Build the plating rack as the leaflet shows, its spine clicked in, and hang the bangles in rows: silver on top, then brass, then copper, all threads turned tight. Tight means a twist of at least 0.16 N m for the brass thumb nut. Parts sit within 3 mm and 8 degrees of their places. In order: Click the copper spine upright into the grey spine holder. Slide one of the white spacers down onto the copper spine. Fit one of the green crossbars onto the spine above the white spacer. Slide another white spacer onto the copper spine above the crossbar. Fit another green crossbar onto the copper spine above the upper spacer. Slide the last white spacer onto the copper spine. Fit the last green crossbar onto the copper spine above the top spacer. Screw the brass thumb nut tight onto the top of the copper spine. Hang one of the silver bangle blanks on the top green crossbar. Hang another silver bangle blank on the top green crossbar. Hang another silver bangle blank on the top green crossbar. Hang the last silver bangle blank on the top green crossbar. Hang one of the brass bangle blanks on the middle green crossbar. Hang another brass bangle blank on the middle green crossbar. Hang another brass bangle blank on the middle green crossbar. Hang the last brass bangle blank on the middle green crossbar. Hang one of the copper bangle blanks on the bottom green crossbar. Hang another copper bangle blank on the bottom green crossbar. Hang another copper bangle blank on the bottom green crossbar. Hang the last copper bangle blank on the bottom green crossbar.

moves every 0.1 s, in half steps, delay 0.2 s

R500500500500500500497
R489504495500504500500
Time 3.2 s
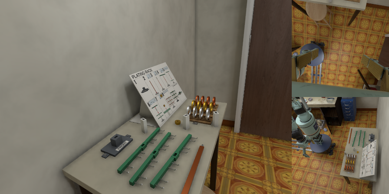C518 R669527396500600500553500585176e668348327

R472512490498508499486
R440524479494518498500
R408536467492528499483
R387544460492534499500
R379546457492536499483
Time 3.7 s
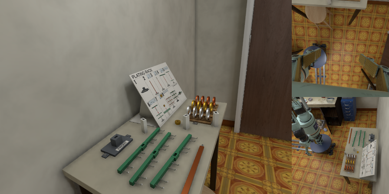C518 R653533391501600496566502575147e660350329

R377548456491536501500
R376548454490538502483
R375550455490538502500
R375548455490538502484
R375548455489536504500
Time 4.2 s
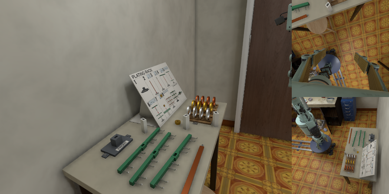C518 R624545380502599489586504550121e638357336

R375548455489536504484
R375548455489538504500
R375548455489538504483
R377548456489538504500
R375548457489538504484
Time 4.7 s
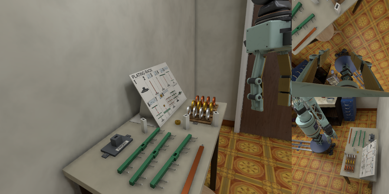C518 R591558368500598481598504517088e614368340

R375548457491538505500
R375548455491540505484
R375548455491540507500
R375548457491538507484
R380546460491536505500
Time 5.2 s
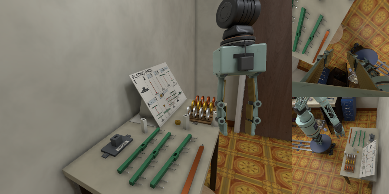C518 R555573355493596474598502478056e592381340

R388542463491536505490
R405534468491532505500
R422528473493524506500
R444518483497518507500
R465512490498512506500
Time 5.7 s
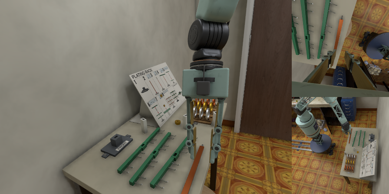C518 R531582346487595471589498455040e574393337

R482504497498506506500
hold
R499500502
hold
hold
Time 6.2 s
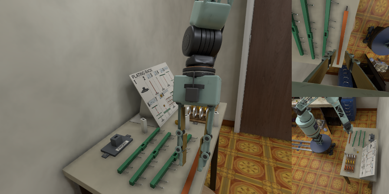C518 R526583345483594470586499450040e572395337

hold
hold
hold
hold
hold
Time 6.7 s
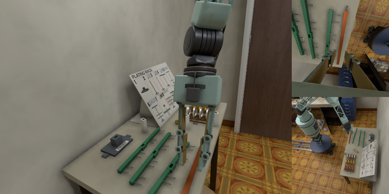C518 R526583345483594470586500450040e572395337

hold
R498514499
R498530499
R497544501500502500500
R499544502
R497534501
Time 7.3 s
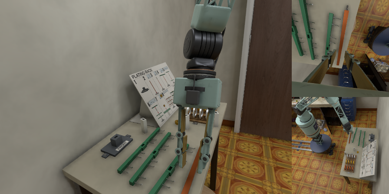C518 R526588345483594470586499450040e570400339

R500522500
R500510500
hold
hold
R500500500502500501460
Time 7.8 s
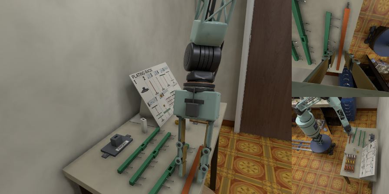C518 R525594345483594470586500449040e568404341

hold
R500500500500500500500
hold
hold
hold
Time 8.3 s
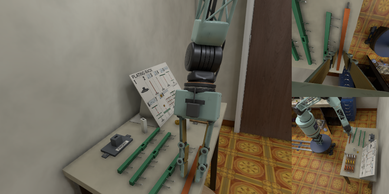C518 R525594345482594471586500449016e568404341

hold
hold
R499482502
R497462503504496500500
R487440510514488502500
R477432518525478502500
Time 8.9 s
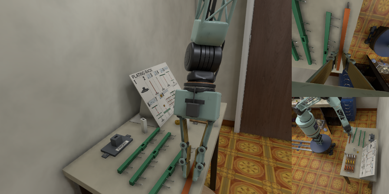C518 R525592345482594471586501449015e569401339

R464432528538466503500
R452436536548458505500
R443440541553454508500
R443442541553456509500
R454456530540466508500
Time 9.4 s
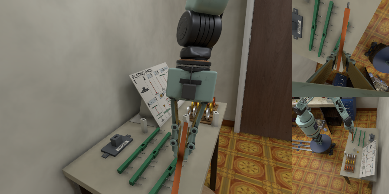C518 R517576352482598496596516478015e569384322

R470472520526478505500
R478480517520484504500
R479480513517486505500
R482480512518486503500
R483480514518486503500
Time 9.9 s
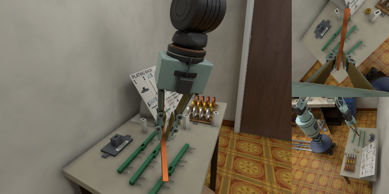C518 R507567359475595519597524509015e568379313

R470470530529478504500
R454462546543468505500
R442460554551462507500
R434464559554462512500
R423468558553462518500
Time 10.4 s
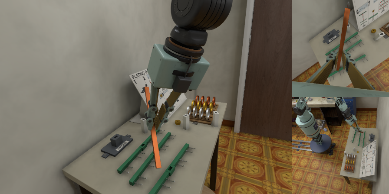C518 R498559367464586537590522537015e566378310

R414472554551462524500
R412480549547462527500
R416488544545462528500
R426494540539466525500
R439498535532472522500
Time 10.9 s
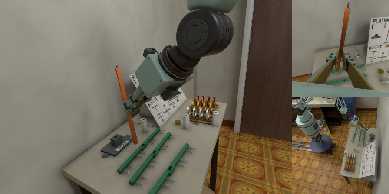C518 R477552382437557553569509572015e558394319

R459502526523480517500
R476504516514486513500
R488500508
hold
hold
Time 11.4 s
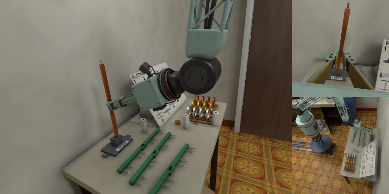C518 R464552389420534549553500585015e554408329

hold
hold
R500500500502500501500
hold
hold
hold
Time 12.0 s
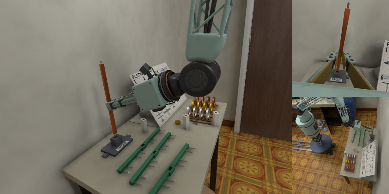C518 R464552389420534549552500585015e554409329

R503508499
R503518499
R500520500
R500518500
R500512500
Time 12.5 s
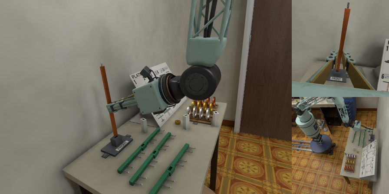C518 R465555389420534549552500585015e553412330

R500508500
R500506500498500499500
hold
hold
hold
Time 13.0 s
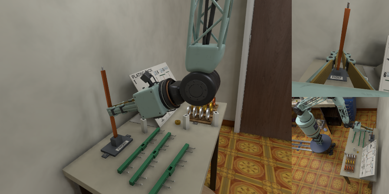C518 R465558389420535549552500585015e552414331

R500510500
R500524500
R500532500
R503530499
R503522499
R501518498
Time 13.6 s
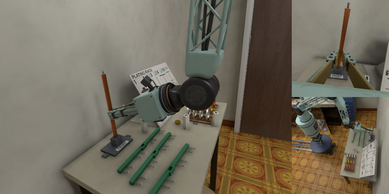C518 R464563389420534549552500585015e551419333

R501516498
R500522500
hold
hold
hold
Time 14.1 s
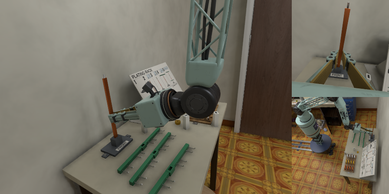C518 R465565389419531550552500585015e549423334

R500510500
R500502500
R500496500
R500490500
hold
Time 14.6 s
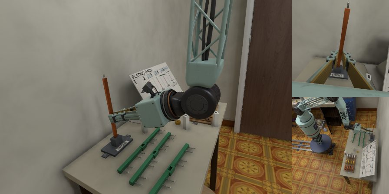C518 R465565389420534549552500585015e550420333

hold
R500492500501500503527
hold
hold
hold
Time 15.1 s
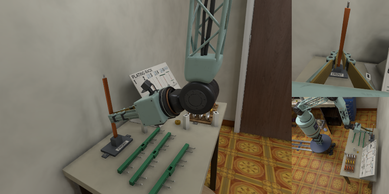C518 R464564389420535549552500585020e551418333

hold
hold
hold
hold
R514496493501500498500
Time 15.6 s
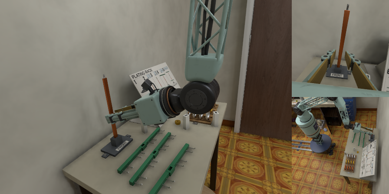C518 R465564389420535549552500585042e551419333

R528490490502502496500
R542490498500508489500
R547498512501516478497
R548510536497526466500
R547522557491536459500
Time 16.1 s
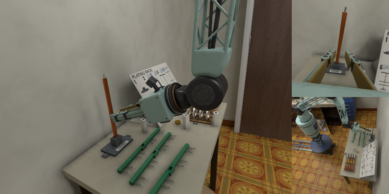C518 R474563390428542555558494581042e552413330

R543526566482538460500
R538526564476538466500
R533524560470534474500
R529524554466530483500
R525516548467526490500
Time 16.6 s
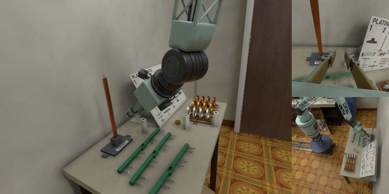C518 R483570405458567561575489565039e555404326

R520512539473520497500
R513510525480512500500
R508506517487506501500
R503502508493504501500
hold
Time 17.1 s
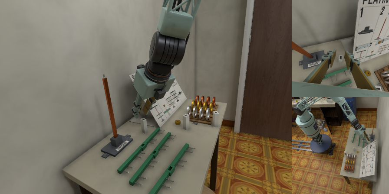C518 R488573414468580550584500554039e560404332

hold
hold
R504510500501494498500
R508524497501490498503
R509534495500490500500
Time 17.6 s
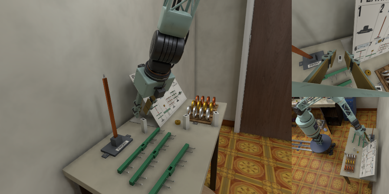C518 R488574414468581549584500554039e561404333

R505536493499492502500
R503536497
R503534499
R500528500
R500520500
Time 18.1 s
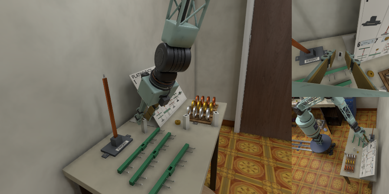C518 R490583413465581547581500559042e560410336

R500512500
hold
hold
R500498500500500500460
R500498500500500500460
R500500500500500500460
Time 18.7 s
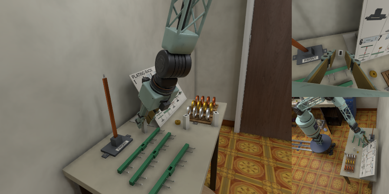C518 R490586413465581547581500559042e559412337

R500500500500500500460
hold
R500500500
hold
hold
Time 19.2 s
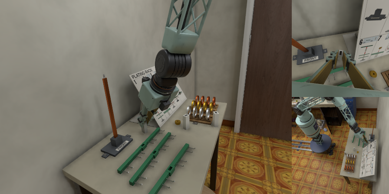C518 R490586413465581547581500559017e559412337

hold
R500482500
R499458497502502501500
R495430491506506502500
R490414487510512502500
R487400479516520503500
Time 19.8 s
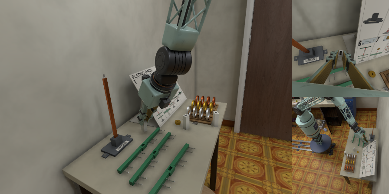C518 R490580413465580549581500558017e560406334

R484394471523528503500
R484394467525532502500
R484396467527536498500
R483396469527538498500
R484398467525542498500
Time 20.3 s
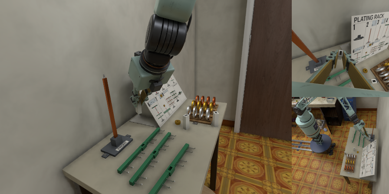C518 R485553407472569567591497541017e557391314

R483396469520544498500
R480400470516546498500
R478406475511548500500
R475412478503548503500
R470422478495548507500
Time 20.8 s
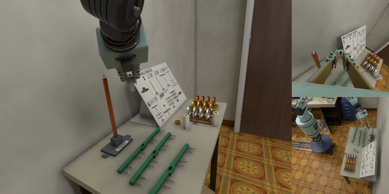C518 R481525399500558582600494505017e549387295

R464436478490546509500
R458452480485542511500
R451466483480536511500
R445476485477530512500
R444490489477524514500
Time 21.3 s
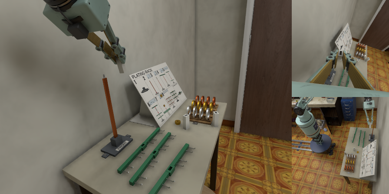C518 R472507393527567570594499465017e543394294

R450500494479518513500
R462504497487512510500
R474506500493506506500
R487504499497502503500
hold
